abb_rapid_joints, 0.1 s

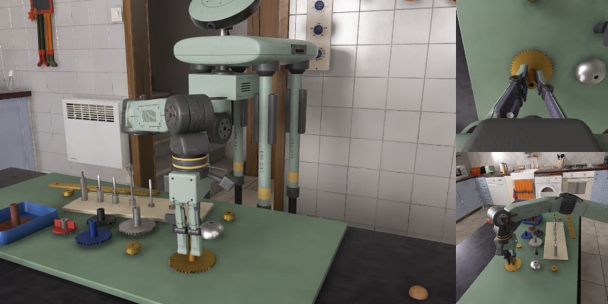R joints -1 103 -87 65 -80 98 -43, 745 357 53, 0 0 -100, -93 -36 0, 15. Torso joints 497. Base. Camera 1258 811 395, -79 -57 -24, -58 81 0
MoveAbsJ [-1.1,102.5,-87.2,65.5,-79.8,97.6,-43.5], vmax, fine, tool0;
g_MoveTo 14.8;
Set_torso [496.5];
Set_base [0.0,0.0,0.0];

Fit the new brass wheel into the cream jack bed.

MoveAbsJ [-0.8,103.3,-86.7,65.5,-79.3,98.4,-43.5], vmax, fine, tool0;
g_MoveTo 0.0;
Set_base [-0.1,0.0,0.0];
